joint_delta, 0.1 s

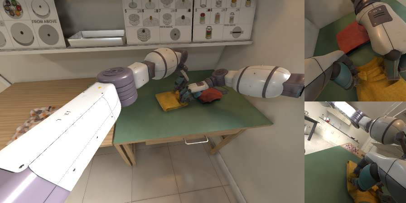R joints -62 115 71 89 157 -57 -98, 688 -307 824, 1 40 -92, 5 91 40, 0, tips 22 51 151, 30 71 154, 6 69 152. L joints 113 -14 -87 38 86 -74 -23, 815 -290 822, -12 38 -92, -25 88 40, 1, tips 23 -49 152, 29 -71 153, 6 -70 153. Torso joints 371. Base. Head -9 46. Camera 236 -13 1322, 69 -10 -72, -15 -99 0

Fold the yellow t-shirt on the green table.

R503501497500499501501500t501508497i500493498m500499499 L501502499505498502502499t500489496i500508497m500503499 B500500500 E499500
